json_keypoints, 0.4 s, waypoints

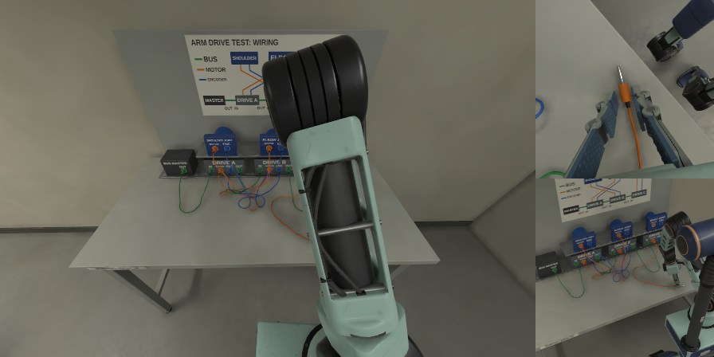R 363 -59 36, -12 -30 -95, -92 38 0, 24. Base. Camera 3 139 664, 74 3 -67, 4 -100 0
{"arm": {"points": [377.2, -22.6, 149.2, 383.4, -67.0, 35.7, 342.5, -50.1, 35.5]}, "base": [0.0, 0.0, 0.000]}

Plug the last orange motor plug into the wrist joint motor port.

{"arm": {"points": [377.0, -23.8, 137.3, 372.1, -62.7, 23.4, 353.4, -54.9, 23.4]}, "base": [-0.2, 0.0, 0.000]}
